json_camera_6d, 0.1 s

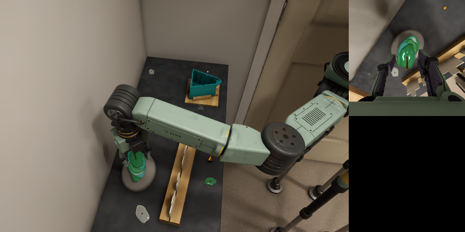R -117 121 815, 0 60 80, 84 -44 33, 54. Camera 840, 0 -60 -80
{"arm": {"position": [-0.117, 0.121, 0.815], "rotation": [-0.549, -0.667, 0.503, 0.836, -0.437, 0.333], "gripper": 0.054}}

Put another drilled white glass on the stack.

{"arm": {"position": [-0.117, 0.119, 0.811], "rotation": [-0.550, -0.668, 0.502, 0.835, -0.437, 0.333], "gripper": 0.054}}
